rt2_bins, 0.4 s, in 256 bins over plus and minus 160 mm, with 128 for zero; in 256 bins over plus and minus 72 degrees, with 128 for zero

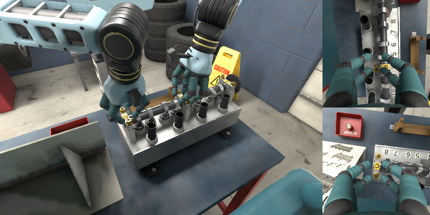R 460 -125 202, -29 -3 -96, -12 99 0, 22, tips 19 -19 131, 19 19 131, -19 19 131, -19 -18 131. L 476 44 201, -2 -29 -96, -100 7 0, 21, tips 19 19 131, 19 -19 131, -19 -19 131, -19 18 131. Base. Camera 796 -202 509, -66 35 -66, 48 88 0

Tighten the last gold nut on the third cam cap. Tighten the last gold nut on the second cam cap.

0 135 121 128 128 128 209 208 128 128 128 128 128 128 128 128 128 128 128 128 137 133 128 128 128 210 207 128 128 128 128 128 128 128 128 128 128 128 128 128 128 128
